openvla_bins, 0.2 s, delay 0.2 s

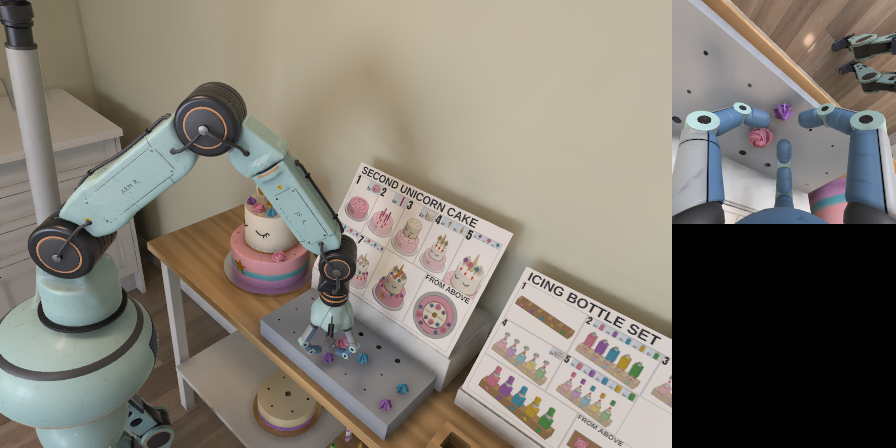R -17 277 1061, -8 84 54, -83 -36 42, 36, tips 0 -26 132, 22 13 132, -22 13 133. Base. Camera 845, 8 -84 -54

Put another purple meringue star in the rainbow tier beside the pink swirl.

127 138 135 128 128 128 54 128 130 128 126 127 128 130 127 128 128 128 128
